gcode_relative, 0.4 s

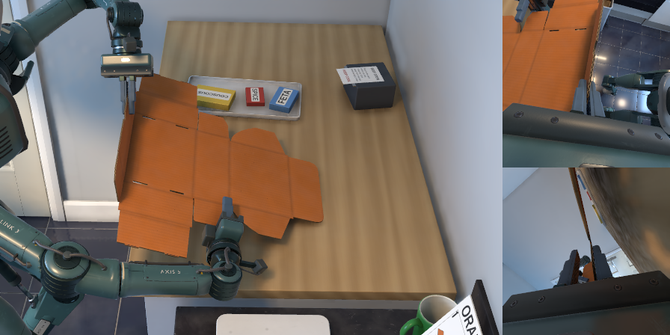R 604 -121 82, -2 100 0, -30 -1 -95, 24. L 385 63 206, 4 -63 -77, -100 -1 -4, 3. Base. Camera 627 -1321 1187, 2 77 -64, 100 0 3

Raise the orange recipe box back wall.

T1 G91 G1 X0.0 Y7.8 Z0.6 A0.3 B-1.2 C1.2 S0.0
T2 G91 G1 X-3.3 Y0.1 Z-1.1 A-0.2 B-4.3 C-0.4 S0.0
